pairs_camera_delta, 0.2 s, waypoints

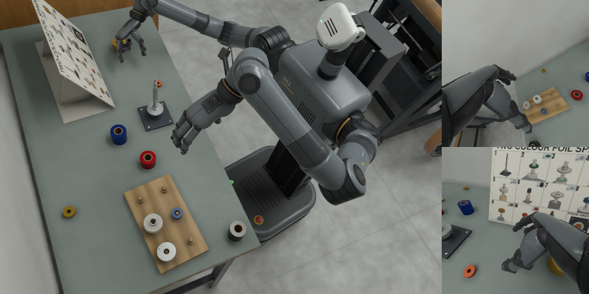R -345 -356 1534, 14 85 51, -92 30 -26, 50, tips 17 1 124, 28 91 125, 6 44 75, -13 40 66. L -57 -43 972, -14 49 86, 82 -43 38, 96, tips 17 13 122, 29 -106 123, 6 -107 125, -18 -107 121. Base. Camera 2058, 14 -49 -86

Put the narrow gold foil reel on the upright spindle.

R: position x=-22 y=-43 z=+22 rotation rx=+0.0 ry=+1.4 rz=+3.2 grip=-1 thumb thumb_x=-1 thumb_y=+0 thumb_z=+0 index index_x=+0 index_y=+0 index_z=+0 middle middle_x=+0 middle_y=+0 middle_z=+0 ring ring_x=+0 ring_y=+0 ring_z=+0 | L: position x=+0 y=+0 z=+0 | base forward=+0 left=+0 turn_left=+0.0
